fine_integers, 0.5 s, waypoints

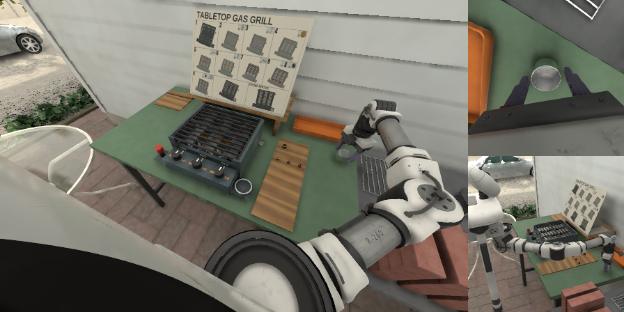R 862 -238 894, 0 -1 -100, -78 -63 0, 70. Base. Head 24 50. Camera 240 31 1425, 59 26 -77, 41 -91 0
86206,-23751,89372,28292,-13495,51,6951,0,0,0,4172,8732

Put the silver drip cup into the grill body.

86199,-23740,88852,28293,-13495,47,6651,0,20,1,4165,8729
